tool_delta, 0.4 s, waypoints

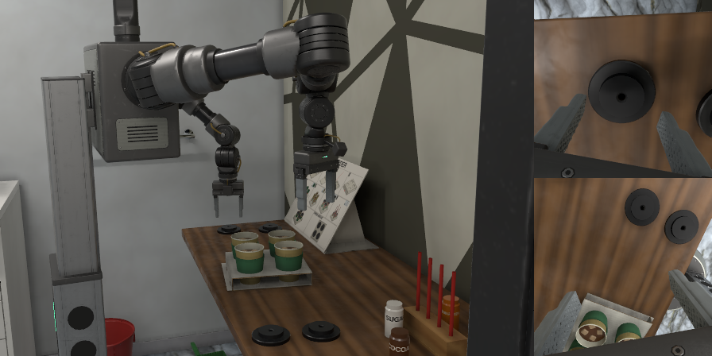R 111 326 1351, 0 100 0, -70 0 -72, 92. L -146 548 2089, 0 100 0, 100 0 1, 74. Base. Camera 614, 0 20 98, 100 1 0

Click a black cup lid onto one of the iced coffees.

R500500500500500500500 L500499543501501500500 B500500500
